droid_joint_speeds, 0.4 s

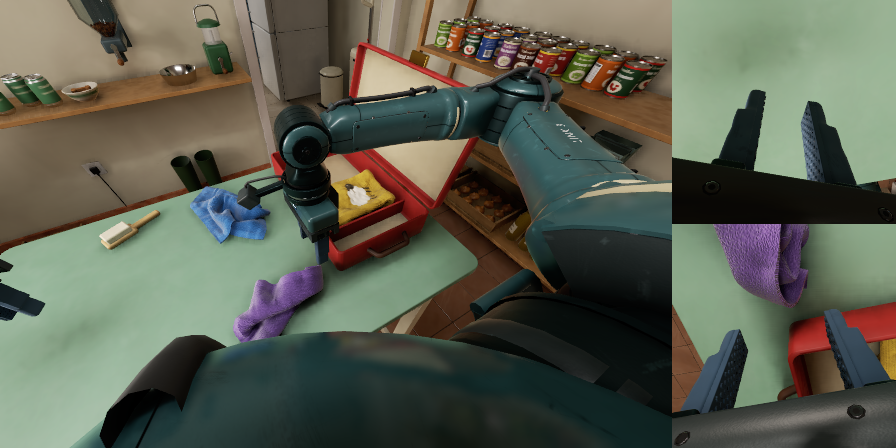R joints 87 43 -90 121 90 -89 -12, 362 -135 131, -4 1 -100, 100 1 -4, 58. L joints 75 61 -72 101 88 -93 17, 459 305 137, 0 -8 -100, -36 -93 8, 28. Torso joints 378. Base. Head -29 49. Camera 98 -38 503, 58 -32 -75, -48 -88 0

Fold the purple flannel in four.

[-0.07, -0.23, 0.02, -0.44, 0.31, -0.12, -0.19, 0.56, 0.00, 0.00, 0.00, 0.00, 0.00, 0.00, 0.00, 0.74, 0.000, 0.000, 0.000, 0.000, 0.00, 0.00]
